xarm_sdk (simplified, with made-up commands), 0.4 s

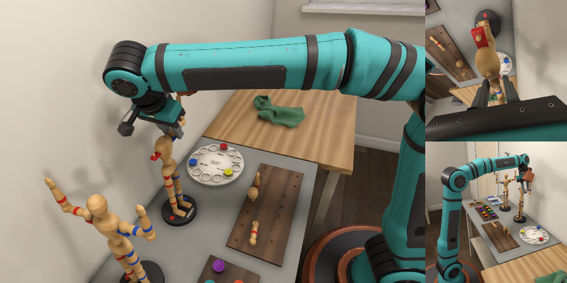R 695 154 282, 2 -38 -92, 100 4 0, 29. Camera 324 562 679, 41 -66 -63, -88 -48 -7
arm.set_servo_cartesian([694.7, 153.6, 282.0, -180.0, 22.5, 92.3])
arm.set_gripper_position(226)

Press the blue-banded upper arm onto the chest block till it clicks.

arm.set_servo_cartesian([693.6, 159.3, 296.9, -180.0, 22.4, 92.2])
